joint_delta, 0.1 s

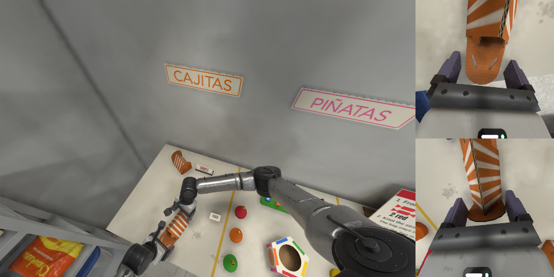R joints 37 30 -69 87 67 -65 -58, 445 -84 73, -10 41 -91, 97 24 0, 75. L joints 37 30 -81 92 48 -49 -14, 410 56 30, 10 -41 -91, -97 -24 0, 86. Torso joints 496. Base. Camera 219 -50 861, 49 -42 -76, -65 -76 0

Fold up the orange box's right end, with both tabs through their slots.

R500500500500500500500497 L495493498480500513491500 B500500500
